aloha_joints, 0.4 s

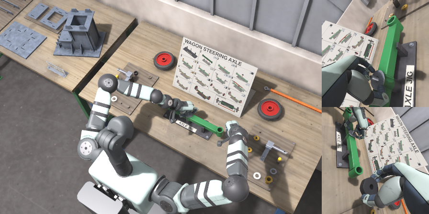R joints 157 47 18 113 22 -20 -66, 492 -250 160, 1 1 -100, 77 64 1, 38, tips 13 13 104, 20 63 106, 5 64 105, -9 35 49. L joints 117 20 57 104 33 8 -46, 525 -3 73, 4 -3 -100, -77 64 -5, 22, tips 13 -16 91, 14 -62 91, 5 -37 56, -8 -35 51. Torso joints 705. Base. Camera -228 -553 1743, 37 36 -86, 55 -83 -11
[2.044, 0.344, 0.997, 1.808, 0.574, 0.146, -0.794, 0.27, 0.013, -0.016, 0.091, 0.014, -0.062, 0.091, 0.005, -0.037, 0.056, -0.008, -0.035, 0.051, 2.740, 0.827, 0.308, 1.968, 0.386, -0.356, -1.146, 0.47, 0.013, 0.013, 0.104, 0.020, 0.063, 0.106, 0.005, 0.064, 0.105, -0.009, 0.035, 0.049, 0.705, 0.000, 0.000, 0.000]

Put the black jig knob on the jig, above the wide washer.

[2.042, 0.343, 0.995, 1.810, 0.574, 0.147, -0.794, 0.31, 0.013, -0.013, 0.091, 0.014, -0.065, 0.091, 0.005, -0.037, 0.057, -0.008, -0.035, 0.051, 2.741, 0.827, 0.308, 1.967, 0.387, -0.357, -1.146, 0.28, 0.013, 0.019, 0.104, 0.019, 0.060, 0.105, 0.005, 0.061, 0.104, -0.009, 0.035, 0.049, 0.705, 0.000, 0.000, 0.000]
